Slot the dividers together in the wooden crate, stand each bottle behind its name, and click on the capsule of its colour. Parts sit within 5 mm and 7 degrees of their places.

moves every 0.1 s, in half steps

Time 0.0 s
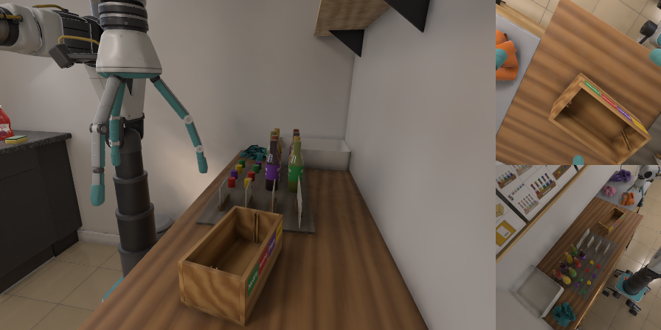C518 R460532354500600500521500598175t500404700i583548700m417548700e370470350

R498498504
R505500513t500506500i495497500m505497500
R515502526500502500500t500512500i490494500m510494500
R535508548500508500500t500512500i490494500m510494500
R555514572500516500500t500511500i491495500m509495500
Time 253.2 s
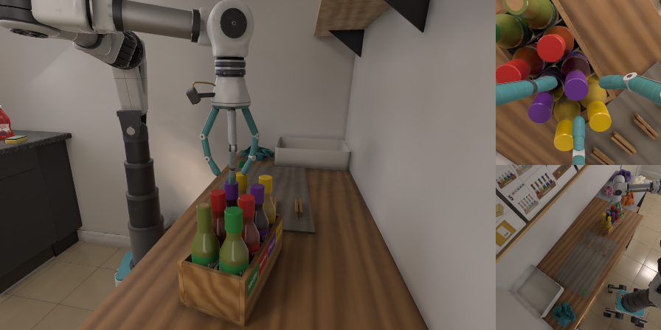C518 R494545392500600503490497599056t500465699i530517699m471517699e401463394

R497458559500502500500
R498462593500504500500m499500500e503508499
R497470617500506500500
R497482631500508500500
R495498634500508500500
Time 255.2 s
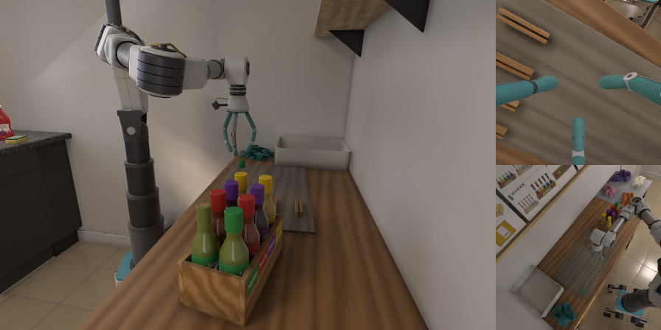C518 R494561500500600501519499598056t500465700i530517699m470517699e453492415

R501522637501512498500
R502522635499512497500
R501522637498512499500e574538602
R502522635500510500500e568536610
R502522635500510500500e558534612
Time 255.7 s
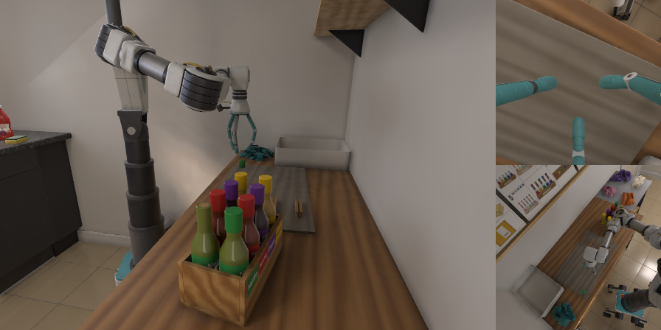C518 R495566529500600500527500596056t500465700i530517699m470517699e471502439

R502522635500510500500e550536615
R502524635501510498500e542532617
R502528635501508498500
R502532631501508498500
R501540623501508498500
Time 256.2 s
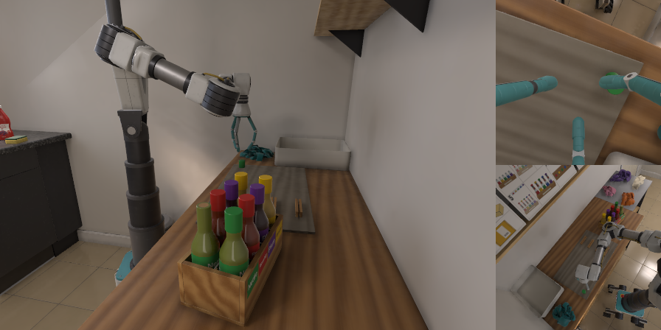C518 R496573558500600500534500594056t500465700i530517699m470517699e481509466

R501548610
R500550580501504498500
R499546551
R497530523
hold
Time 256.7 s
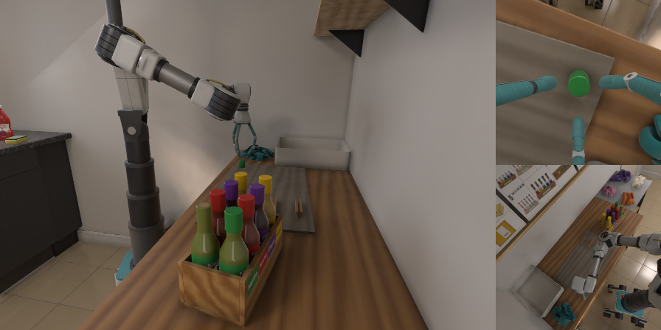C518 R496582571500600500536500593056t500465700i530517699m470517699e481515481

hold
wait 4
R497500501
hold
hold
hold
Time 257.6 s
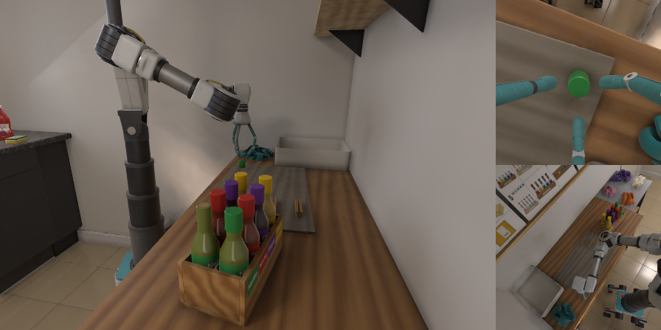C518 R496582571500600500536500593056t500465700i530517699m470517699e481515481

R499510502t500503500i498499500m502499500
R499524502t500505500i496498500m504498500
R499542502t500505500
R497550501t500505500i496498500m504498500
R497546501t500505500i496498500m504497500
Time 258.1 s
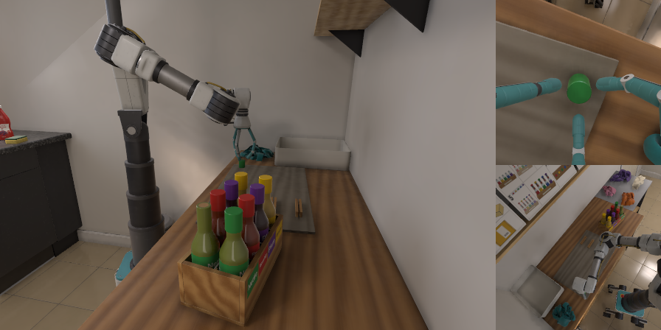C518 R496589571500600500536500593046t500472700i526515699m474515699e479518481

R496536503t500505500i496498500m504497500
R497522501t500505500i497498500m504498500
Rt500505500i497498500m504498500
R499500502t500505500i497498500m504498500
Rt500505500i497498500m504498500
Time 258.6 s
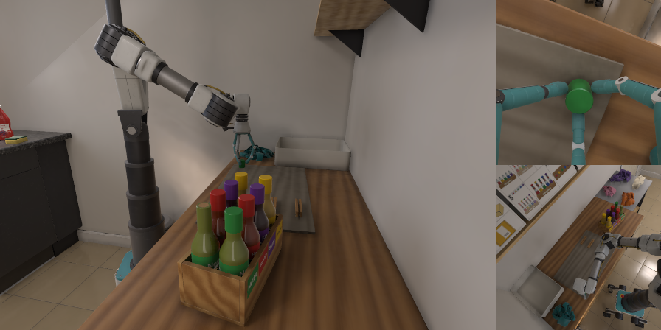C518 R496594571500600500536500593031t500480700i520512699m481511699e478520481

Rt500505500i497498500m504498500
Rt500500499i497498500m499500500
Rt500506498i494496498m507495498
Rt500516494i481489493m520488492
Rt500521493i477487491m526485490
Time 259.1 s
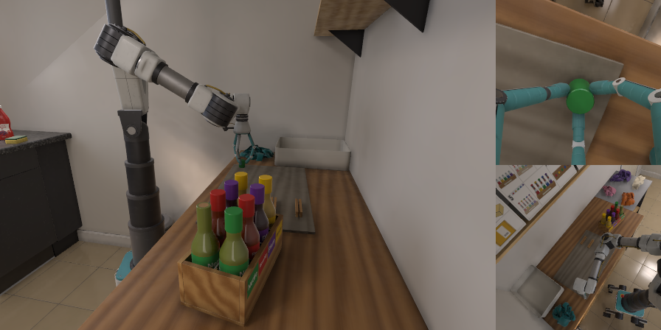C518 R496594571500600500536500593027t500482699i518511699m482510699e478520481

Rt500519493i477487491m524486490
Rt500518494m524485490
hold
hold
R497484501
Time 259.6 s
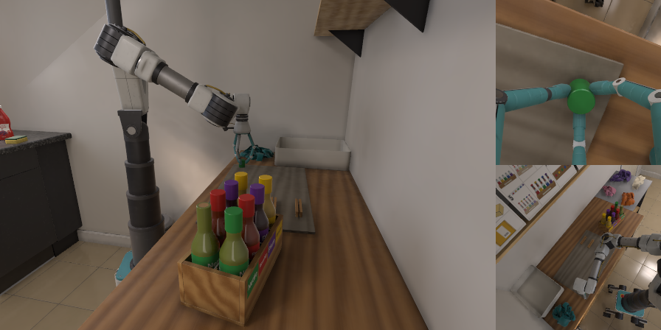C518 R496593571500600500536500593025t500484698i518511699m484511699e478520481

R498472499
R497466483
R496470460
R494470428e498480428
R493468402e493474402
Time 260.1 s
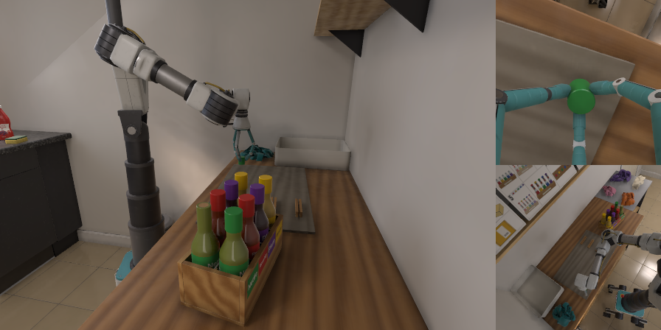C518 R496587563501600500536500593025t500484698i518511699m484511699e479517475

R492464386
R492462377499500502500
R491460375t500517495i476487491m523484490
R489460374
R489460374
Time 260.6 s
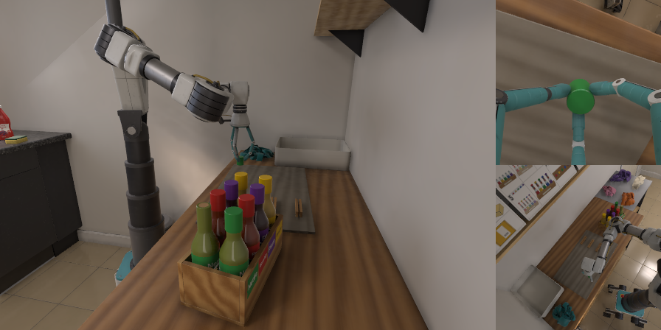C518 R494579536500600501536499593025t500484699i517511699m483510699e473511449

R489462374
R491462375
R491462375i478486491m525486490
R491460375
R489462374
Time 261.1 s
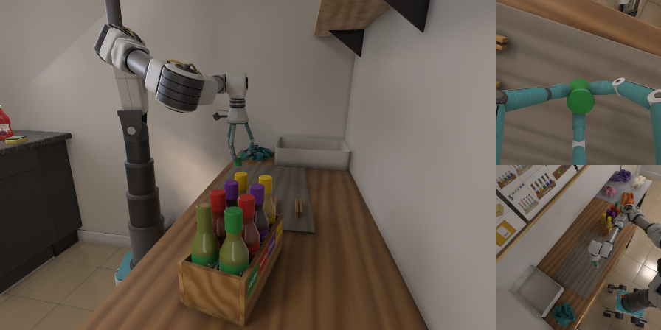C518 R493571508500600501536499593025t500484699i518510699m483510699e460501425

R489462374
R489462376
R490460377
R491460375
R489460374i476487490m524485490
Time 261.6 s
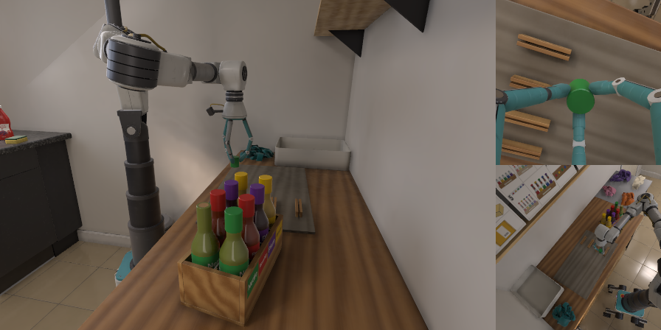C518 R491563480500600500536500593025t500484699i518510699m483510699e441488407

R489460374
R489460376
R489460376
R489460376
R487460375
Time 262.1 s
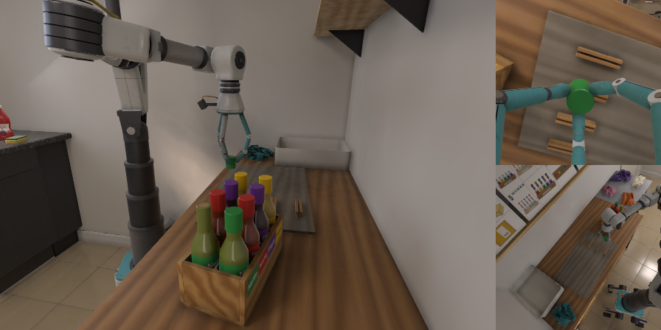C518 R489556455500600500536500593025t500484699i517510699m483510699e420474396

R487460375
R487460375e415456486
R487460375498500499500e420466491
R487460375
R487458375
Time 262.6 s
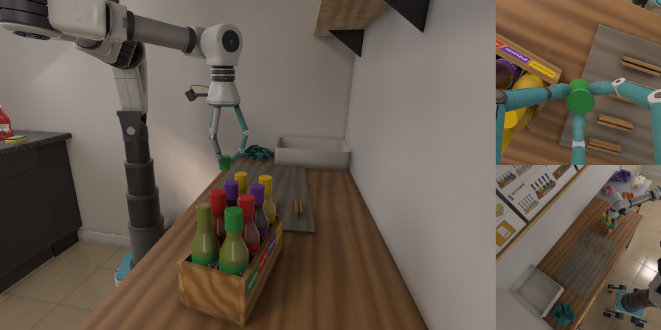C518 R487547425500600500536500593025t500484699i517510699m483510699e402464394

R487458375
R487458375
R487460375
R489460376
R489460374
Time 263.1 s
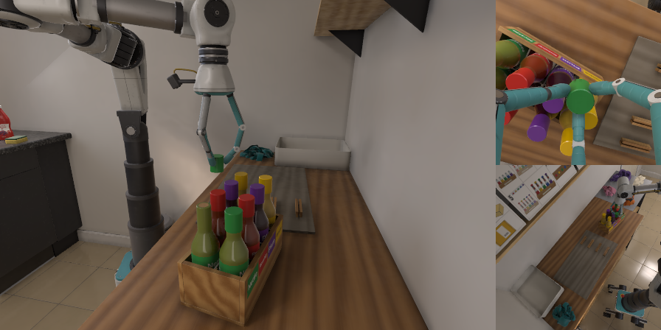C518 R485539397500600500536500593025t500484699i517510699m483510699e393460394

R489462374e491504500
R489462374
R491466379
R491470388
R493480411
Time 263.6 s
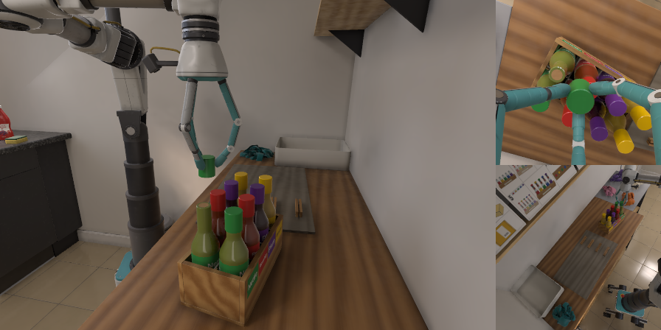C518 R483532370500600501536499593025t500484699i517510699m483510699e393460394

R495490435
R496496464
hold
hold
hold
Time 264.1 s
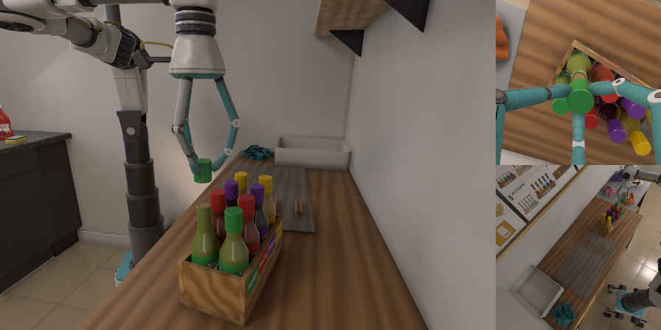C518 R483532364500600500536500593025t500484699i517510699m483510699e394461394

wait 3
R498496504
hold
hold
R498514504501500498500t500517494i477486490m525486489
R496530503502500496500
R495546502502500496500
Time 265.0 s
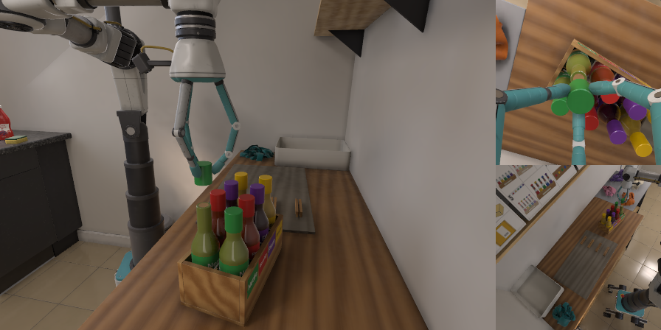C518 R483534364501600500536500593025t500483699i518510699m484510699e394461394

R494552499503500495500
R496548500
R496540503
R498534504
R498534504500500500500
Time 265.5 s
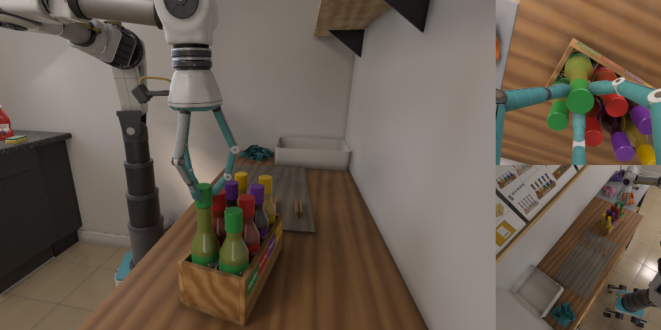C518 R482544364503600502536498593025t500483699i518510699m484510699e393460394

R498536504
R498540504
R498536504
R498528504
R496524503
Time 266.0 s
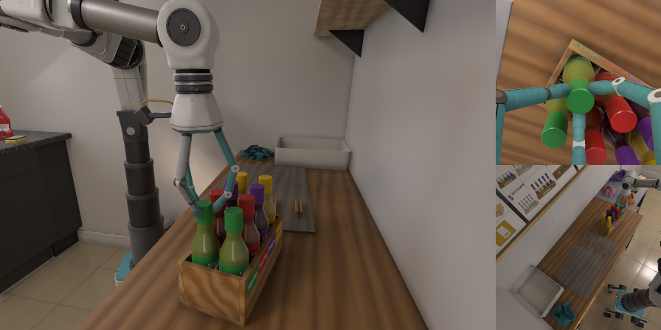C518 R483552364502600502536498593025t500483699i518510699m484510699e395461394

R496522503
Rt500519494i473486489m527483488
Rt500522492i470484487m530482486
R499506502t500527490i468482486m533481485
R499496502
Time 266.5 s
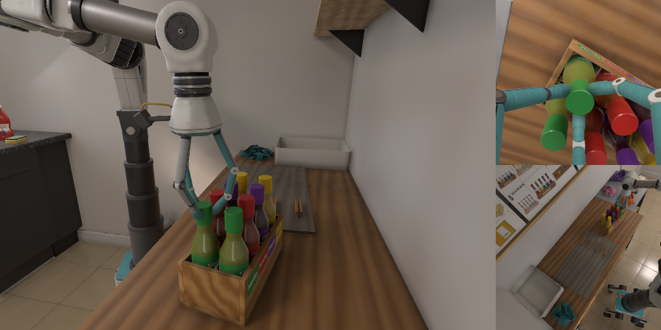C518 R482553364503600501536498593024t500484698i517510698m484510698e395461394

R498490504
R496486504
hold
Rt500519494i476486491m524485490
Rt500521493i473485489m526483489
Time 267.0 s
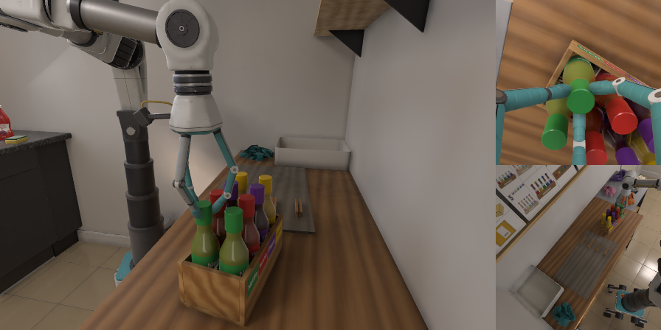C518 R482552363502600502536498593024t500484698i518510698m484511699e394461394

Rt500523491i470483486m529481486
Rt500526490i467481485m533479484
hold
R498494504t500513496i483490494m517489494
R498498504t500499500i500500501m500500501
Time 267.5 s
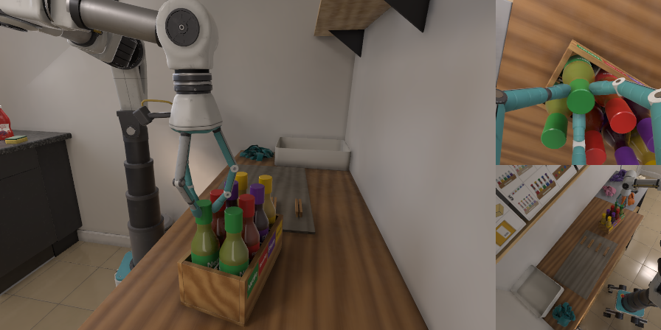C518 R482552364502600502536498593025t500484698i518510699m484510699e394460394

Ri501500500m499500500
Rt500499500i501501500m499500500
Rt500499500i501501499m499501499
Rt500498499i502501499m498501499
R496490503t500489500i507504500m493504500
R496474503t500482500i512506500m489506500
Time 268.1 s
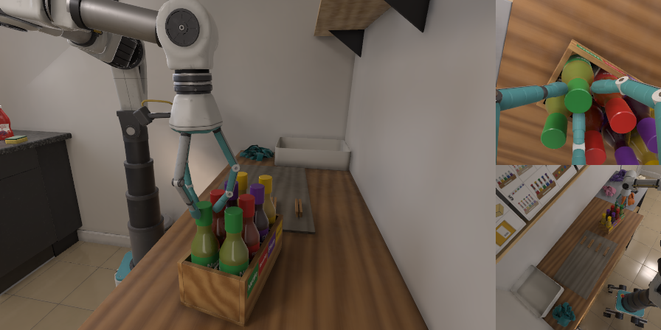C518 R482552364503600502536498593036t500477698i522513699m479513699e394460394

R498454504t500486501i509505501e503506499
R499436506t500495501i504502501e501510498
R504420518499500502500e503510499
R512408535e512504499
R519404552498500504500
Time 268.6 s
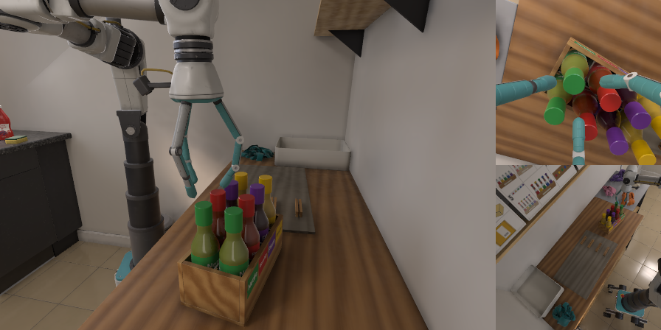C518 R483539366502600501536498593058t500465700i531517700m470518699e393461394

R521410560498500504500
R517428551498500504500
R510452534
R504474518
hold
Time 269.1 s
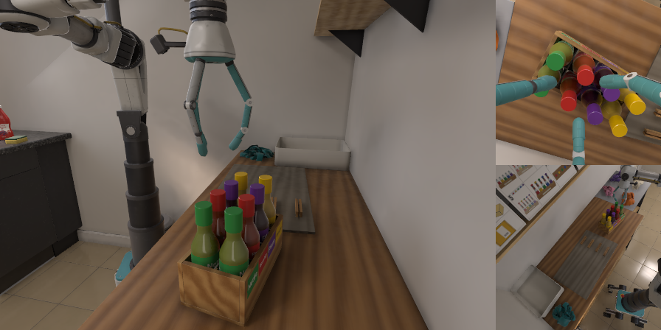C518 R486525375500600500536500593058t500465700i530517700m470518699e396461394

hold
hold
hold
hold
hold
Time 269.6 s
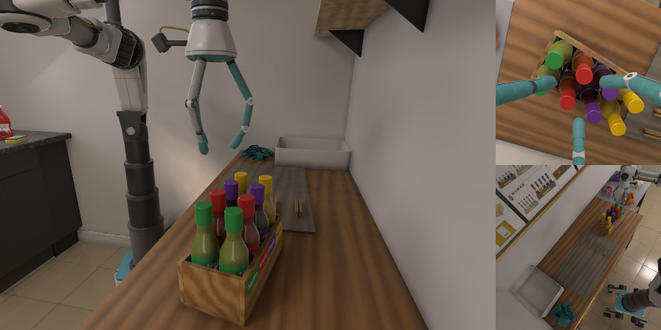C518 R487525375500600500536500593058t500465700i531517700m470518699e396461394

hold
hold
hold
hold
hold
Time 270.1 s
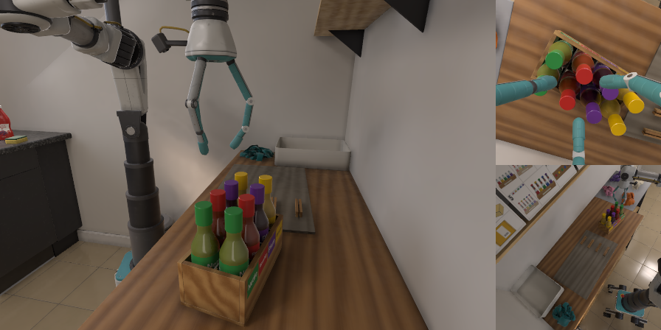C518 R487525375500600500536500593058t500465700i531517700m470518699e396461394

done
